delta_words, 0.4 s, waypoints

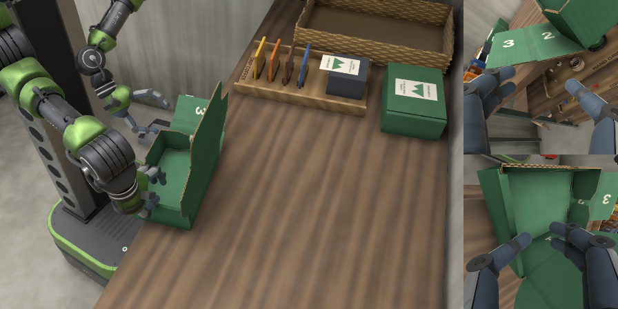R -174 766 585, 25 74 62, 12 -66 74, 22, tips 0 -20 145, 12 19 146, -12 19 147. L -210 819 883, 91 36 -18, -40 75 -52, 63, tips 0 41 145, 12 -39 147, -12 -39 146. Base. Camera 1687, 0 74 67, 100 0 0

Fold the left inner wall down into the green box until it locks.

R right 1 down 8 away 3 tipaway 0 open 1t500500500i500500500m500500500 L right 9 down 21 away 28 tipnear 4 ccw 8 tipleft 3 open 1t500500500i500500500m500500500 B500500500
